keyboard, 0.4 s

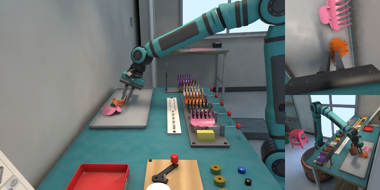R -101 328 1034, -42 91 1, -90 -42 9, 16. Camera 365, -2 29 96, 100 5 0

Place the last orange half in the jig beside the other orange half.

> d1 r7 x16
